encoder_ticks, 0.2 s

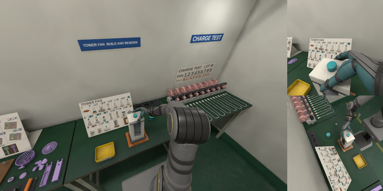R joints 30 9 5 126 79 55 -63, 454 20 256, 0 77 -64, 100 0 0, 75, tips 14 -7 104, 20 81 105, 5 81 105. Torso joints 569. Base. Camera 21 127 776, 75 -29 -60, -36 -93 0
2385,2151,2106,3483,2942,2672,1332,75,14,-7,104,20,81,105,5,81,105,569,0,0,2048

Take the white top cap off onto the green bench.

2385,2151,2106,3484,2942,2672,1332,55,13,20,107,19,66,106,5,67,104,569,0,0,2048
